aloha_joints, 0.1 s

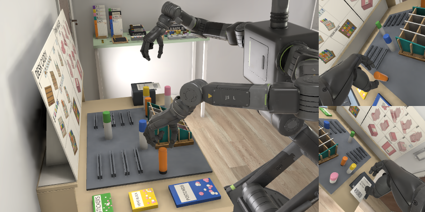R joints 76 71 -48 117 79 -83 28, 453 -303 240, -1 0 -100, 96 26 -1, 40, tips 15 19 124, 24 74 126, 6 74 125, -10 40 66, -22 39 60. L joints 105 62 -105 103 84 -47 15, 527 259 125, 0 0 -100, -87 49 0, 40, tips 15 -19 124, 24 -74 125, 6 -75 125, -10 -40 66, -21 -39 60. Torso joints 255. Base. Camera 693 1106 676, -17 -88 -44, -98 19 -2
[1.825, 1.079, -1.839, 1.800, 1.468, -0.815, 0.261, 0.42, 0.015, -0.019, 0.124, 0.024, -0.074, 0.125, 0.006, -0.075, 0.125, -0.010, -0.040, 0.066, -0.021, -0.039, 0.060, 1.331, 1.234, -0.837, 2.049, 1.372, -1.440, 0.486, 0.42, 0.015, 0.019, 0.124, 0.024, 0.074, 0.126, 0.006, 0.074, 0.125, -0.010, 0.040, 0.066, -0.022, 0.039, 0.060, 0.255, 0.000, 0.000, 0.000]

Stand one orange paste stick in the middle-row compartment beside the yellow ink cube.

[1.812, 1.077, -1.842, 1.799, 1.456, -0.803, 0.266, 0.43, 0.015, -0.019, 0.124, 0.024, -0.074, 0.125, 0.006, -0.074, 0.125, -0.010, -0.040, 0.066, -0.021, -0.040, 0.059, 1.331, 1.234, -0.837, 2.049, 1.372, -1.440, 0.486, 0.43, 0.015, 0.019, 0.125, 0.024, 0.074, 0.125, 0.006, 0.074, 0.125, -0.010, 0.040, 0.065, -0.021, 0.039, 0.060, 0.255, 0.000, 0.000, 0.000]
